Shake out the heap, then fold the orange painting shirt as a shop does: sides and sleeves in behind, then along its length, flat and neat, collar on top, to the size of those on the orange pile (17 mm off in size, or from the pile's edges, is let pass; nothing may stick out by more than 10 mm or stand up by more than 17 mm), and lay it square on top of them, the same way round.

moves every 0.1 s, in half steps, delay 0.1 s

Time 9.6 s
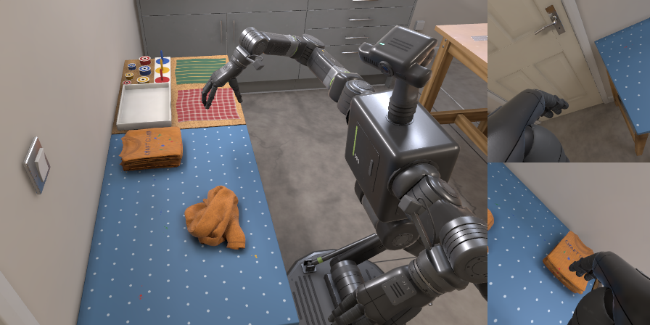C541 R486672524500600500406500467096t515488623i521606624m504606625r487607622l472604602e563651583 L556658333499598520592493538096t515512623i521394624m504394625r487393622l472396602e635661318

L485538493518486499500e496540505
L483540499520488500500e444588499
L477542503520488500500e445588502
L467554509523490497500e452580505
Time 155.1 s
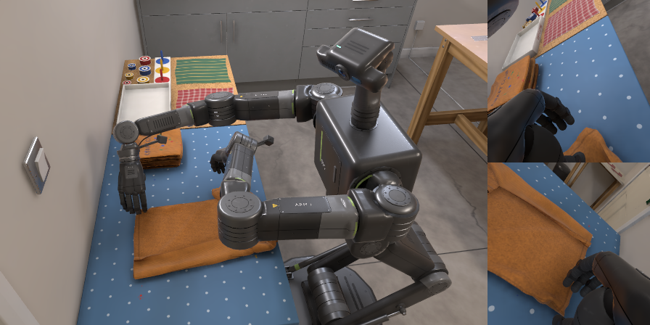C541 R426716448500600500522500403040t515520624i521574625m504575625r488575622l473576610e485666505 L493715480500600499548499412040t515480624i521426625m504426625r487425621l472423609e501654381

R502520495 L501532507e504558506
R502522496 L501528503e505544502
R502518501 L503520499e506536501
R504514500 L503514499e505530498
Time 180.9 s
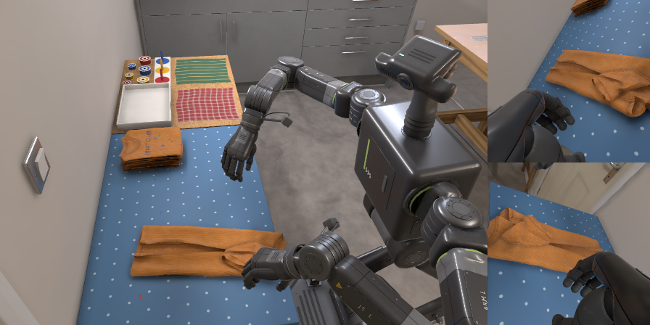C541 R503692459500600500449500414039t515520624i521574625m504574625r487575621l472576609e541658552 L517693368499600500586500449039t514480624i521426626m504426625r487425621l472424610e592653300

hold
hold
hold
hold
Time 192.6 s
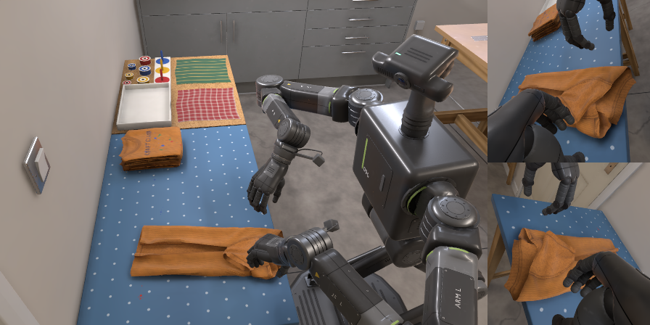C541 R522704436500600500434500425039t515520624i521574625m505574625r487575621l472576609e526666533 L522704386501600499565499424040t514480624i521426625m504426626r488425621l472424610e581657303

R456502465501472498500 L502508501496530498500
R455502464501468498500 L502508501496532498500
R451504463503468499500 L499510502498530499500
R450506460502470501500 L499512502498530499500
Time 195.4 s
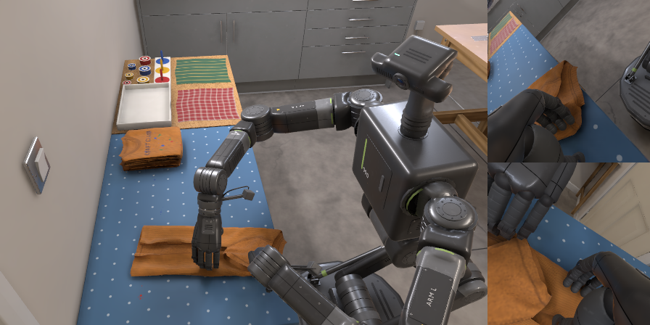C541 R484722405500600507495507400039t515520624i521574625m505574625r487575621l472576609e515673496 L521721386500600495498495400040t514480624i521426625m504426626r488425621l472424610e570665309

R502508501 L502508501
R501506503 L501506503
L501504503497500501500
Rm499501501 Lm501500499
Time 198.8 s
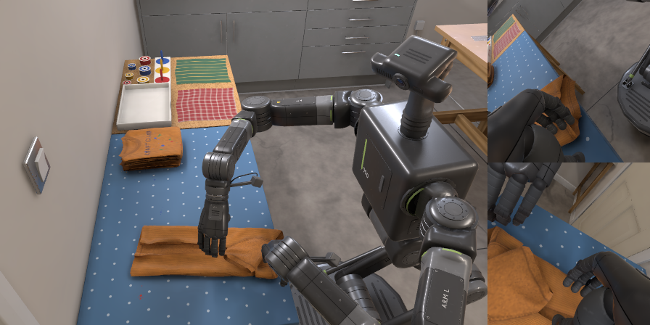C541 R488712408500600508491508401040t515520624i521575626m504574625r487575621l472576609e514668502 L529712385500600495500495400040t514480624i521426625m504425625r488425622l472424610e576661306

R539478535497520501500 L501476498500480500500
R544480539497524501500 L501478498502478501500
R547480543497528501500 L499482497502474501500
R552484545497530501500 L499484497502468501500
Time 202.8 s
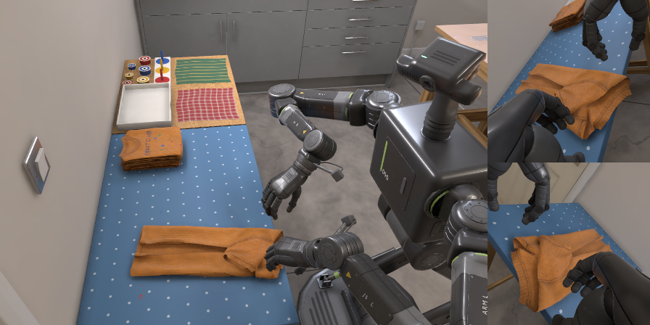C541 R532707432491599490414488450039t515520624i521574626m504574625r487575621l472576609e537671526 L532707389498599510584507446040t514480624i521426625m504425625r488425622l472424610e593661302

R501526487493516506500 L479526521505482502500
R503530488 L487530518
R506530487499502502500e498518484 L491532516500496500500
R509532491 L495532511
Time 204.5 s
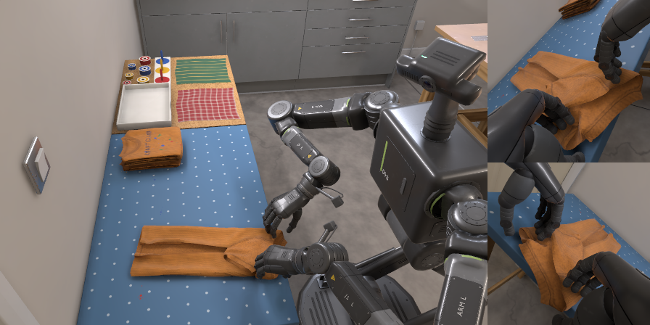C541 R532723428487598488410483459039t515520624i521574626m504574625r487575621l472576609e538684520 L526723394496599513589510456040t514480624i521426625m504425625r488425622l472424610e586671307

hold
R502500501
Lm500501500
hold
Lm499501500
R502500501 L502500501
R502502501 L502502501
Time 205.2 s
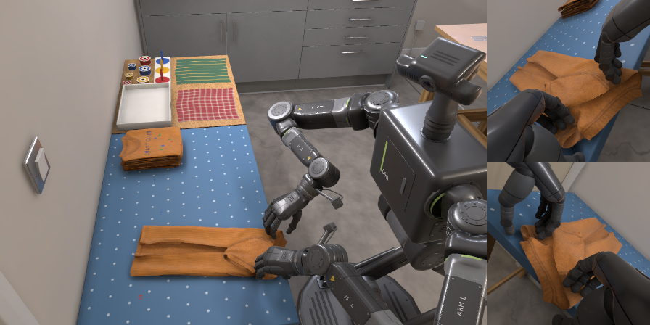C541 R533724428487598488410483459039t515520624i521574626m504574625r487575621l472576609e538685520 L526724394496599513589510456040t514480624i521426625m504426625r488425622l472424610e586672307

R502504501 L502502501
R500504500t500502500i500498500m500498500r500498500l500498500 L502502501t501498500i500502500m500503500r500503500l500502500
R498502499t500506499i500497499m500499500r500494500l500494500 L501502503t501496500m500501500r500506500l500505500
R498502499t500502500i500498500r500498500l500499500 L498504504t501488498i500505499m501503499
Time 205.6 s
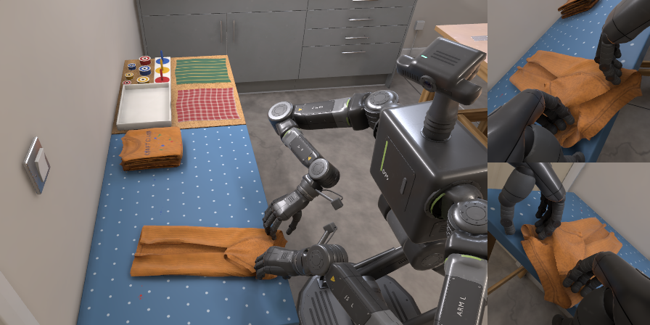C541 R532725428486598487410482459039t515520624i521574625m504574625r487574621l472576609e539685520 L526724394496599513589510456039t514480624i521426625m504426625r488425622l472424610e586672307

R498502499t500503500i500498500r500495500l500495500 L497502503t502478495i499510498m501506498r500504500l501504500
R496502498t501511498i500493499m500498500 L497502503t502477493i499512497m501507498r500503500l501503500
R496500498t500503500i500496500m500497501 L497500503t502478492i499513497m500508498r500503500l500503500
R496500498t500503500i500496500m500497501r500496500l501496500 L497500503t502482493i500512497m500509499r500504500l500504500
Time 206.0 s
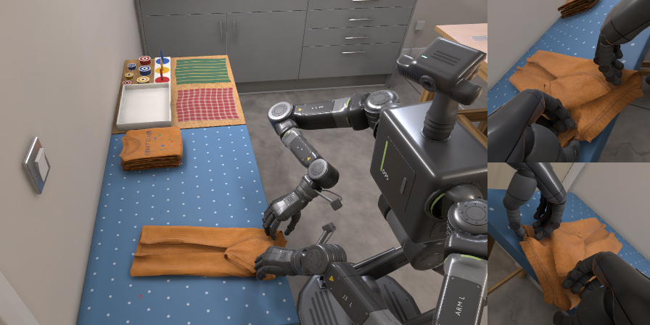C541 R532725427486598487410482459030t515525624i521570625m504571624r487569621l472571610e538685520 L526724395496599513589510456013t516461620i520435623m504431624r488431622l473429610e586672307

Rt499500501m500497501 L497500503i500509498m500508499r500504500l500504500
R498502499i500496500m500497501r500495500l500495500 L497502503t501489496i500510498m500507499r500504500l500505500
R496502498t500503501m500496501 L498502504t501488495i500512497m500507499r500504500l500505500
R496502498t500503500i500496500r500495500l500495500 L498502504t501487494i500513496m500507499r500504500l500505500
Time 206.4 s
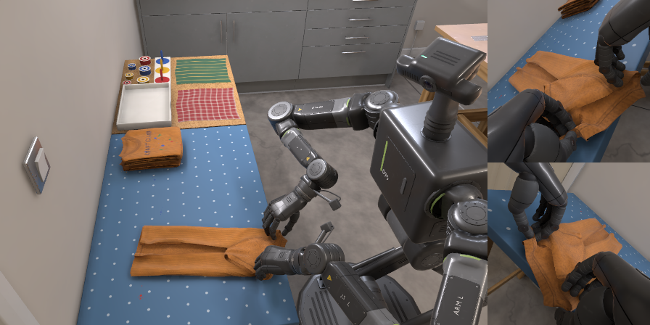C541 R531725427486598487410482459023t515529624i521566625m504567625r487565622l473567610e538685520 L525724395495599513589510456000t517453618i521440623m504438623r488437622l472434610e585672308

R496504498t500504500i500496500m500496500 L497502503t501486493i499514495m500507498r500504500
R498504499t500505500i500496501m500496501r500495500l500495500 Lt501485492m500507498r500504500l500503500
R498502499i500496500m500496501 L497502503t501484492i499515495
R498502499t500504500i500495500m500496501r500495500l500495500 Ll500502500
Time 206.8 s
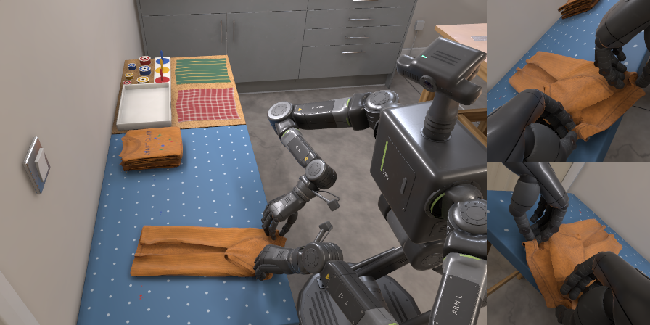C541 R530725426486598487410482459014t515533624i521561625m504562625r487560622l472561610e538685519 L524724396495599513589510456000t517453619i520440624m504442623r488441622l472439610e584673308

R498504499t500505500i500494500m500495500r500495500l500494500 L497504503r500501500
R498504499t500505500m500495500r500495500l500494500 L497502503t502483491i500516494m501506498r500501500l500502500
Rt499505500i500494500m500495500r500495500l500494500 Lr500501500
Rt499506499i500493499m500495500r500494500l501494500 Lt501482491r500501500
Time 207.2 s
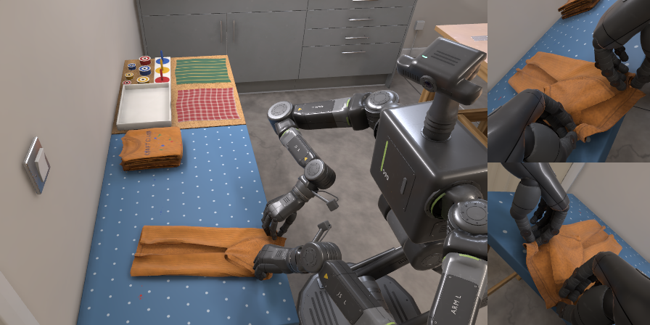C541 R529724426486598487410482459005t516537625i521556626m504557625r487554622l472555610e538685519 L523724396495599513589510456000t517453619i521440625m504444623r488444621l472441610e583673309

Rt499508499i500492498m500499500r500494500 Lt501482491i498517494
Rt500509499 Ll500501500
Rt501516495i499491497m500496499 Lt501482491r500501500
Rt503528488i498485494m501492497 L500504500m500506498
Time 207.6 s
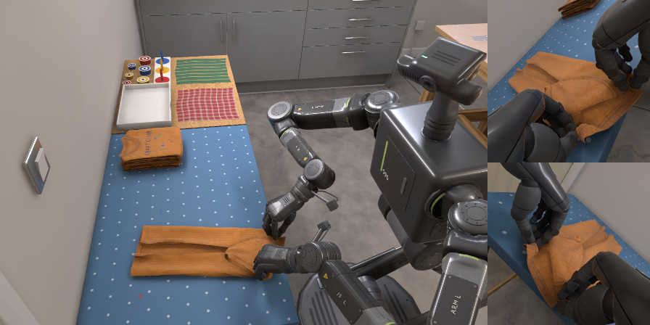C541 R529724426486598487410482459001t515538626i522553626m504555625r487549622l473549610e538685519 L523724396495599513589510456000t517453620i520440625m505444623r488445621l472443610e583673309

Rt504537480i497478490m501489495 Lt502481490i500518493l500501500
Rm501489495
Lr500501500
Lm500506498
hold
Lt501480490
Ll501501500
Li498519493
Lm501506498r500501500
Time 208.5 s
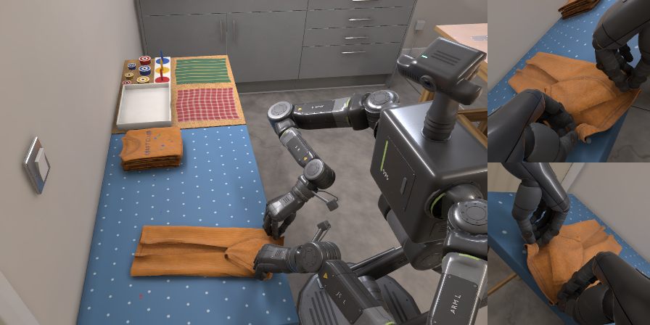C541 R529724426486598487410482459000t515540625i522552626m505555625r487547622l473549610e538685519 L523724397495599513589510456000t518453620i522440625m504445623r488446621l472444610e583673309

Lt501480489
Lm500507498l500501500
Lt502479489i500520492
Lr500501500
hold
Lt501479489
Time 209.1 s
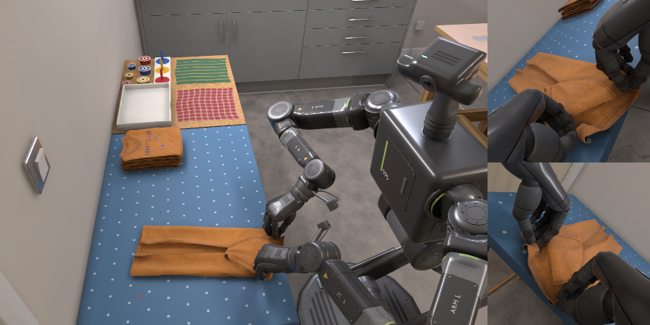C541 R529724426486598487410482459000t515540625i522552626m505555625r487547622l473549610e538685519 L523724397495599513589510456000t518453620i522440626m503446624r488448621l473446610e583673309

Ll500501500
hold
Li497521492r500501500
hold
Lt500479488m501506497
Lt501478488
Li497521491
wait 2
R502494501 L503492499
R502480501 L502480501
R497466501 L497468501498500499500
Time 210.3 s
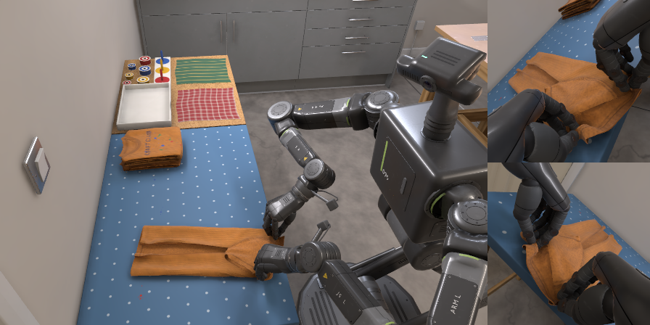C541 R529724426486598488410482459000t515541625i522552626m505555626r487547622l473549610e538684519 L523724396496599513589510456000t519452621i524440626m504447623r488449621l473447610e583672309

R496456500500502500500 L495462502
R495454502 L495458502
R493452501501500498500e488468497 L495454502m500505498
R487448501e487462501 L490452502l500501500
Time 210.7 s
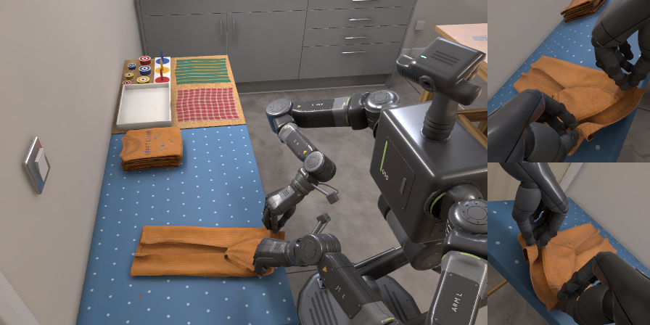C541 R528716426487598488410483460000t514542625i522552626m505555626r487547622l473549610e536681518 L522717396496599513589509456000t519452621i524440626m504449623r488449621l473447610e582669309

R479446502499500497500 L484452502
R475448502500500496500 L478454501t500478488
R471448502500500496500 L475452502r500501501
R471450502500500496500 L474456504m501503499
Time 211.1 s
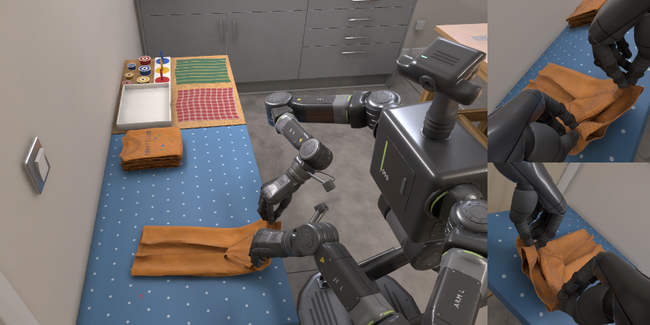C541 R524705426489599488410485460000t514542624i522552626m505555626r487547622l473549610e534673518 L518707396496599513589509456000t519452621i524440626m504451622r488449621l473448610e579664310

R469454501 L472458503
R466458502499500497500 L471464502t500478488e483476510
R466462502500500496500 L471466502i496522491
R468468503500500496500 L471470500501500498500
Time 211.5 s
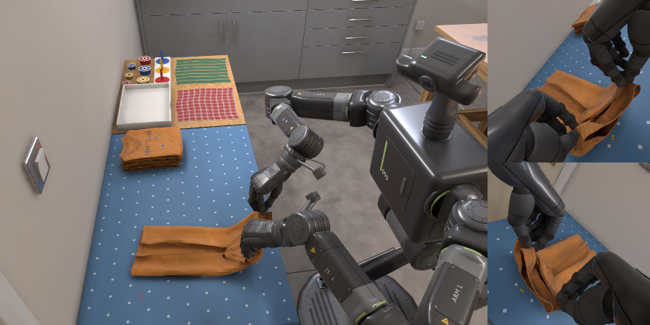C541 R517696426492599488409487460000t513542624i522551626m504556626r487547622l473549610e533668519 L512698397496599513589509456000t519452621i524440626m505451623r488450622l473448610e575660312

R468472503499500497500e499478502 L473472501
R471476502499500497500 L475478502i492519492m500504498l500501500
R475480502499500497500 L479482502498500499500r500501500
R487488501 L488488501
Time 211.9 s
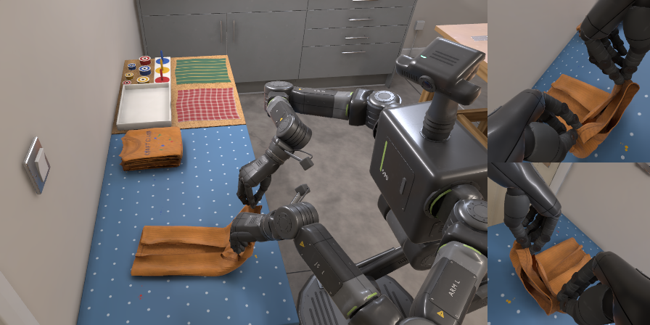C541 R509690426495599488409490460000t513543624i522550626m504556626r487547622l473549610e532663520 L506693397497599513589508456000t518450620i528443626m504450623r488450622l473448610e572657314

Rt506529484i498486493 Lt502480489
R502496501 Li495521491
L502498501m501505498
hold
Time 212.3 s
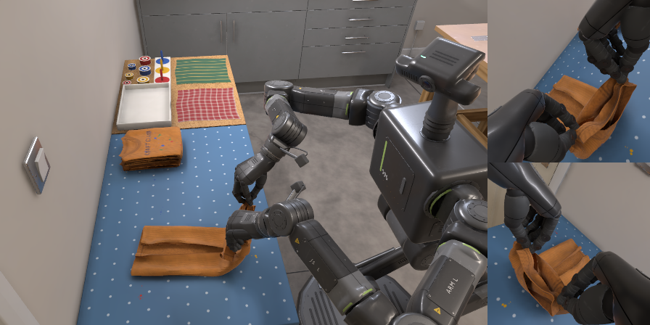C541 R508689426496599487409491460000t512547623i521546624m504557627r487547622l473549610e532663520 L504692397498599512589508456000t517449620i523441626m504450623r488451622l472449610e571656315

hold
hold
hold
B501500500
B509498500
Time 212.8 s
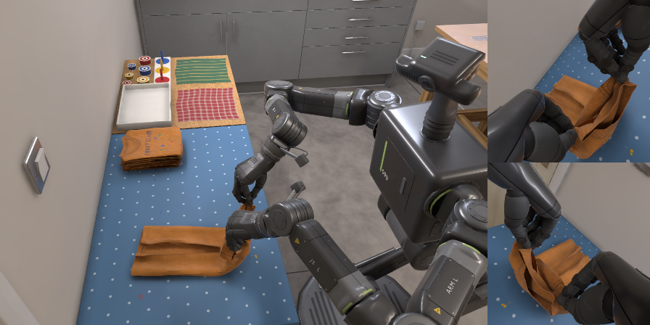C541 R508688426495599487409491460000t512547623i521546624m504557627r487547622l473549610e532663520 L504692397498599512589508456000t517449620i517440626m504450623r488451622l472449610e571656315

B522496500
B536494500
L490504502501500498500 B544492500
L491504500 B547491500
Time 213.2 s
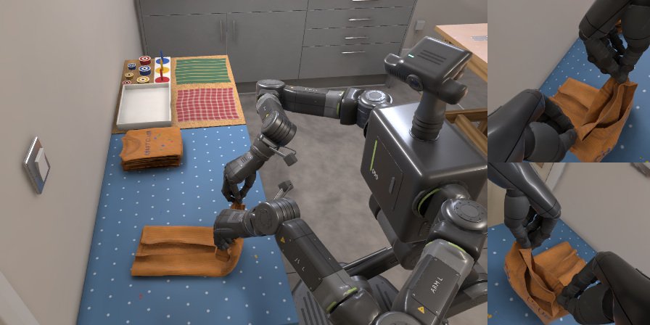C541 R497688426495599487409490460000t512547623i521546624m504557627r487547622l473549610e523663520 L494691397497599512589508456000t517449620i517440626m504450623r488451622l472449610e562656315

R501500503501500498500 B544492500
R508494501 B536494500
B522496500
R512492499499500502500
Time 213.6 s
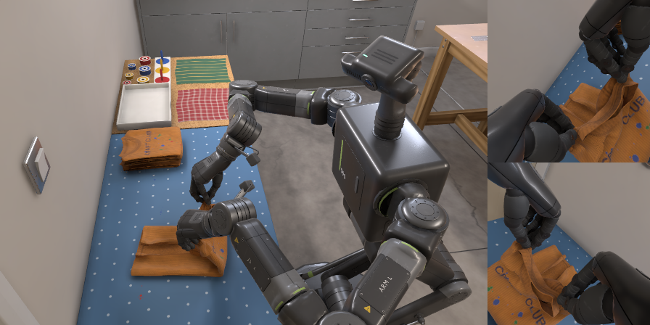C541 R478689427496599488409492460000t512547623i521546624m504557627r487547622l473549610e504663520 L474693398498599513589507456000t517449620i517440626m504450623r488451622l472449610e544656316

R511494500
hold
hold
hold
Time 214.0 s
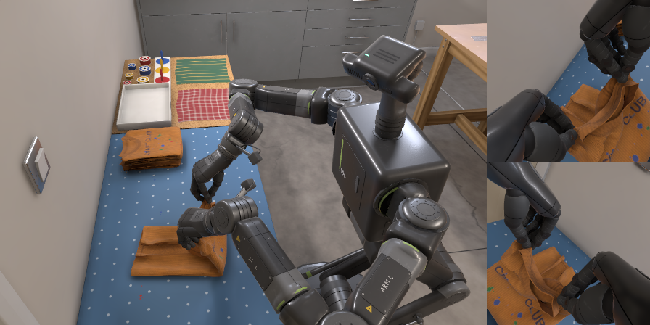C541 R479688427495599487409491460000t512547623i521546624m504557627r487547622l473549610e503662520 L476691398497599513589508456000t517449620i517440626m504450623r488451622l472449610e542656316

hold
hold
hold
hold
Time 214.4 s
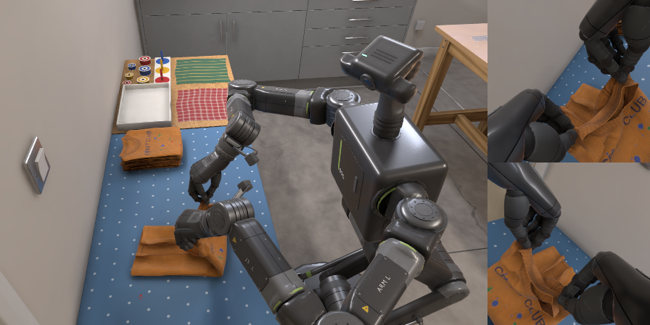C541 R478689427496599488409491460000t512547623i521546624m504557627r487547622l473549610e502663520 L474692398498599513589508456000t517449620i517440626m504450623r488451622l472449610e542656316

hold
hold
R500500500
R491504500499500497500 L497502501501500498500
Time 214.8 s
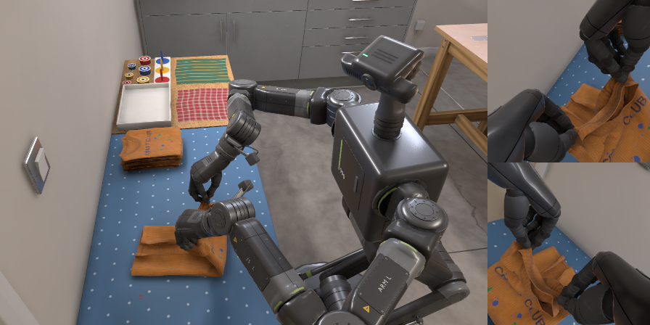C541 R478689427496599487409491460000t512547623i521546624m504557627r487547622l473549610e502663520 L474692397498599513589508456000t517449620i517440626m504450623r488451622l472449610e542656316

R478508501501500494500 L491504500500500496500
R469512501500500491500 L482508501499500493500
R464516502500498491500 L478512499500500491500
R460520502499498488500 L476516500500500489500
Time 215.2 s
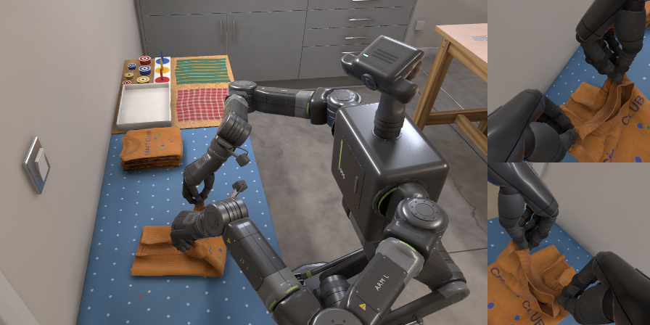C541 R473691427501599487409496460000t512547623i521546624m504557627r487547622l473549610e502664520 L472694397502599512590504456000t517449620i517440626m504450623r488451622l472449610e540657317

R458524501499500487500 L471518500499500488500
R455528502499500487500 L465522500499500487500
R455530502500500485500 L460528502500500485500
R453532503498500484500 L457532503498500484500
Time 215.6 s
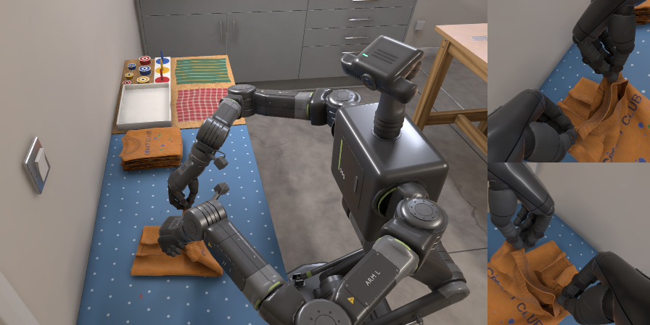C541 R464697427511599487409505459000t512547623i521546624m504557627r487547622l473549610e502666518 L465698397511599513590495456000t517449620i517440626m504450623r488451622l472449610e535658322

R453534503498500484500 L455532502498500484500
R453534503499500487500 L455530502500500485500
R453532503499502487500 L457530503499500487500
R453532501499502487500 L457530503499500488500
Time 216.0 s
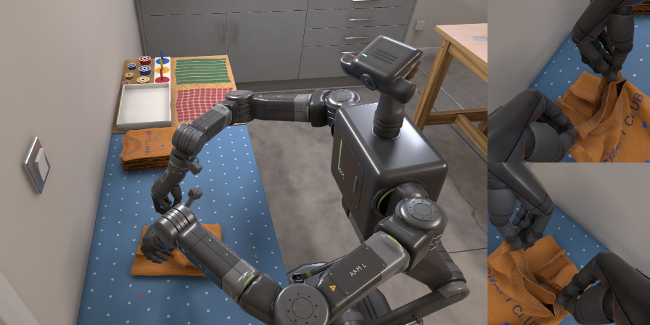C541 R454704427522597487410515459000t512547623i521546624m504557627r487547622l473549610e501669514 L456706397523596512588484456000t517449620i517440626m504450623r488451622l472449610e528661331

R453532501499500488500 L458530501499500488500
R456528500500500491500e491500465 L461526500500498489500
R460526502500500489500 L462524501500498491500
R462522503500500489500 L466522502500500491500
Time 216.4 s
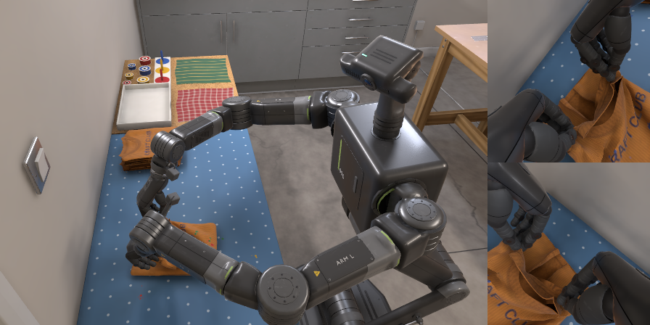C541 R444711427531594487412524459000t512547623i521546624m504557627r487547622l473549610e499670507 L447712398532594512587476456000t517449620i517440626m504450623r488451622l472449610e522663342

R464522502500500491500 L469520501498500490500
R469518501499500493500 L471518500500500491500
R476514500499500493500 L478512501499500493500
R487508501 L490506502
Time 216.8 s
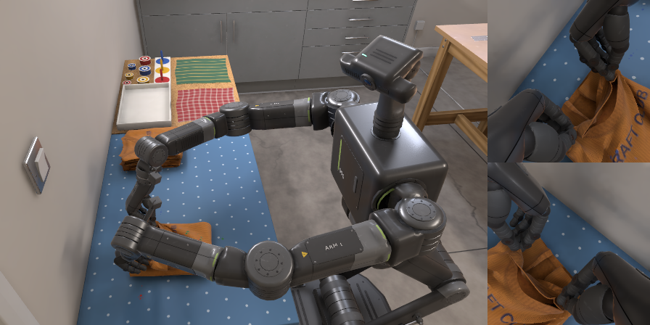C541 R437716428539591487414530459000t512547623i521546624m504558627r487547622l473549610e498670498 L440717398539591512585470456000t517449620i517440626m504450623r488451622l472449610e517664356

hold
R502496501501502503500
hold
hold
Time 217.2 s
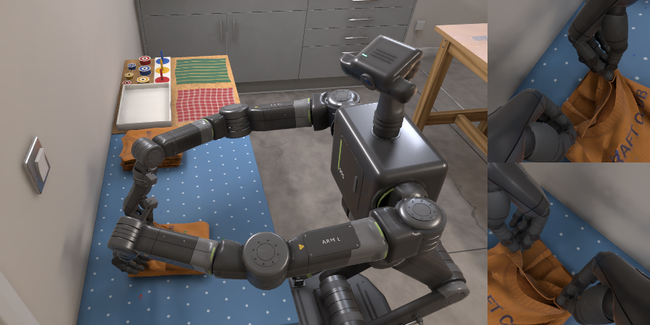C541 R435717427539591487414531459000t512547623i521546624m504558627r487547622l473549610e497670495 L439717398540591512584469456000t517449620i517440626m504450623r488451622l472449610e515663362

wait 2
L505498498
hold
L505498498
hold
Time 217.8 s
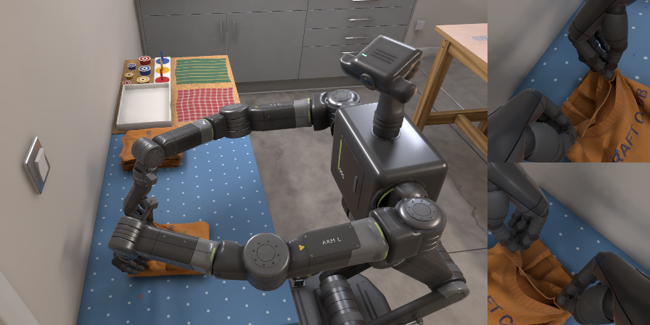C541 R435717428539591487414531459000t512547623i521546624m504558627r487547622l473549610e497670495 L439717398539591512584469456000t517449620i517440626m504450623r488451622l472449610e515663361

hold
R504492500 L504490500
R506484501 L504482500
R507476499 L503474497
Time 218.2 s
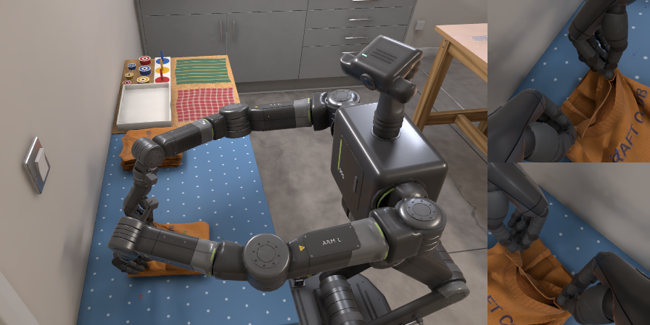C541 R435717427539591487414531459000t512547623i521546624m504558627r487547622l473549610e497670495 L439717398540591512584469456000t517449620i517440626m504450623r488451622l472449610e515663361

R509474500 L505472498
R510472498 L505470498
R510470498 L504470500
R512468499 L504470500
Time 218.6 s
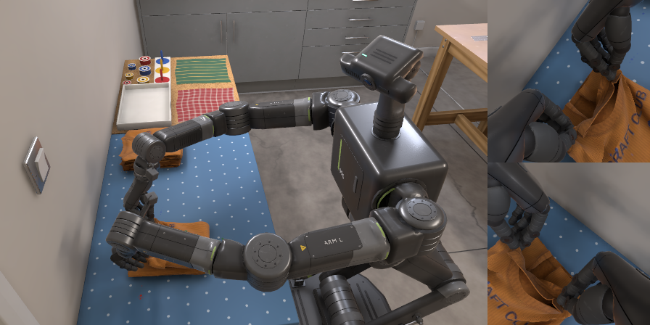C541 R437712427539591486414531460000t512547623i521546624m504558627r487547622l473549610e497668497 L439712397539591512585469456000t517449620i517440626m504450623r488451622l472449610e515661359

R513470499501500498500 L505468498
R513468499 L508466497
R514468498 L510466498501500498500e502480496
R516468498 L512468497e501480492
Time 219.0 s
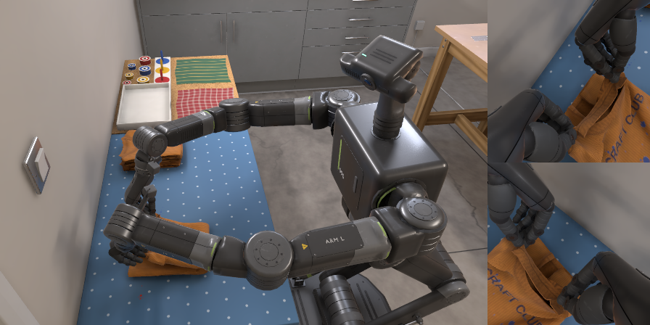C541 R439706427539591487414531460000t512547623i521546624m504558627r487547622l473549610e497666498 L440705397539591512584469456000t517449620i517440626m504450623r488451622l472449610e516658358

R516468498 L512468499
R516468498 L513470499
R516472498 L516472498
R516474498e499484506 L517474497
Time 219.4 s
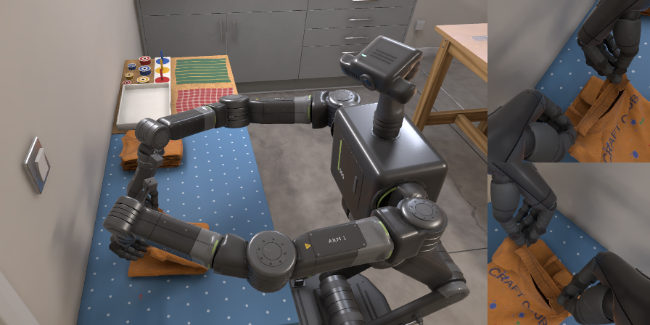C541 R442699427539591487414531460000t512547622i521546624m504558627r487547622l473549610e497664500 L442699397540591512584469456000t517449620i517440626m504450623r488451622l472449610e516654355

R513476499 L516478498
R513478499 L513480499
R512484499 L511482500
R507490499
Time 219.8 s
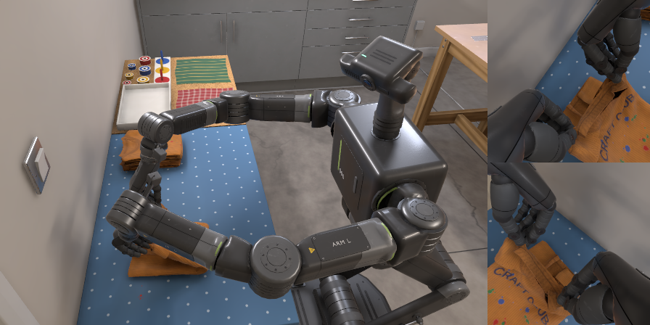C541 R444695427539591487414531460000t512547622i521546624m504558627r487547622l473549610e497661501 L444695396540591512584469456000t517449620i517440626m504450623r488451622l472449610e517653351

L504494500
hold
hold
R500492500 L503494499
R497488501 L502492501
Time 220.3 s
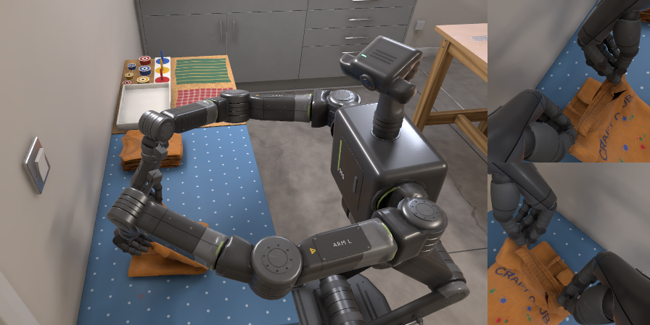C541 R445694426540591487414531460000t512547622i521546624m504558627r487547622l473549610e497661502 L445694396540591512584469456000t517449620i517440626m504450623r488451622l472449610e518652351

R495484502 L502488501
R492484503 L500486500
R490482502 L500486500501500503500
R493482501499500502500 L499486502
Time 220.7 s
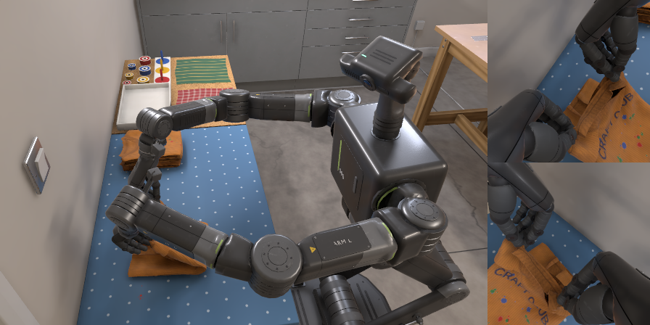C541 R443691427540591487414532460000t512547622i521546624m504558627r487547622l473549610e496659500 L445692396540591512584469456000t517449620i517440626m504450623r488451622l472449610e517651351

R493484501 L500488500
R495486502 L500490500
L502494501
hold
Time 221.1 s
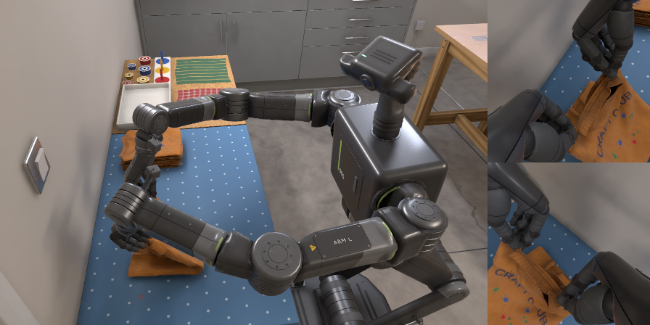C541 R441689427539591487414531459000t512547622i521546624m504558627r487547622l473549610e496657499 L444690396539591512585470456000t517449620i517440626m504450623r488451622l472449610e517651352

hold
hold
R502496501
hold
hold
R503498499
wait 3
R497502501 L500500500499500502500
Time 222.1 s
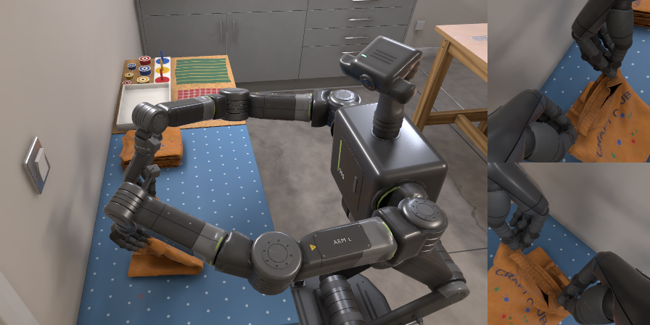C541 R441688427539591486414531459000t512547622i521546624m504558627r487547622l473549610e496657499 L444690396539591512585470456000t517449620i517440626m504450623r488451622l472449610e517650352

R493508501 L496504500
R489512500499500502500 L493508501500500504500
R487514501501500503500 L491510500499500506500
R487516501501500503500 L491510500499500506500
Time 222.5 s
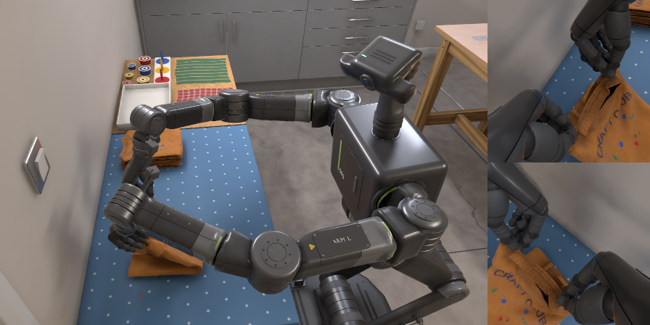C541 R439690427538591486414530459000t512547622i521546624m504558627r487547622l473549610e496658498 L442691397537592512585472456000t517449620i517440626m504450623r488451622l472449610e517651353

R487518501500500504500 L491512500499500506500
R487520501 L488516501501500507500
R487520501500500504500 L488518501500500509500
R487522501 L488520501500500509500
